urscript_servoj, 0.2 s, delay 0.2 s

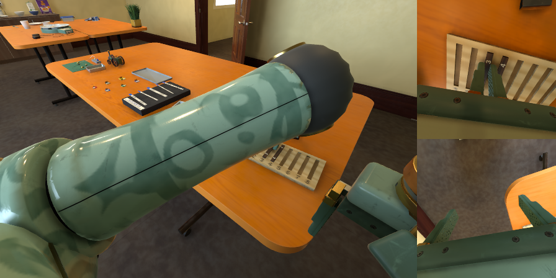R joints 130 14 -86 111 -107 112 -119, 438 -3 887, 0 -1 -100, 0 100 -1, 110. L joints 131 -23 133 63 28 80 -37, 691 262 764, -2 10 -100, 18 -98 -10, 9. Torso joints 109. Camera 241 64 1147, 52 58 -63, 75 -66 0
servoj([2.2672, 0.2458, -1.5076, 1.9341, -1.8738, 1.9525, -2.0740]) # right
rq_move(0) # right
servoj([2.2814, -0.4011, 2.3190, 1.0990, 0.4849, 1.4012, -0.6490]) # left
rq_move(234) # left
set_torso([0.109])

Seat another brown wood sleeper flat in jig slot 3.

servoj([2.2671, 0.2469, -1.5076, 1.9346, -1.8737, 1.9524, -2.0744]) # right
servoj([2.3089, -0.3609, 2.3633, 1.1394, 0.5529, 1.3747, -0.7173]) # left
rq_move(240) # left
